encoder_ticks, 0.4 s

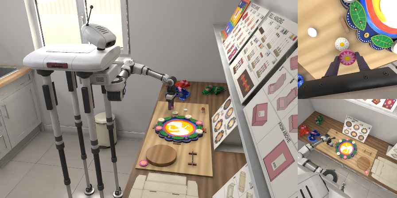R joints -95 103 100 112 -98 -76 0, 589 305 73, 0 1 -100, -25 -97 -1, 48. Torso joints 646. Base. Camera 774 -1497 1005, -18 89 -43, 98 19 -2
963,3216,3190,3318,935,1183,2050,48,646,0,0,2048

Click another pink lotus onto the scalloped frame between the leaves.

1047,3214,3194,3369,947,1192,1785,38,646,0,0,2048
